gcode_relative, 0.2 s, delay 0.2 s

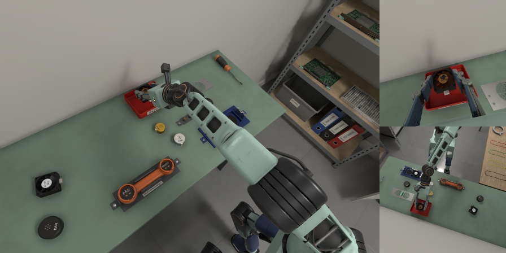R 792 -11 83, 76 -8 -65, -11 -99 0, 59. Base. Camera 366 335 722, 27 -47 -84, -71 -68 15

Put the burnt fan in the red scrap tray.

G91 G1 X0.2 Y0.6 Z-3.5 A0.0 B0.0 C0.0 S49.2
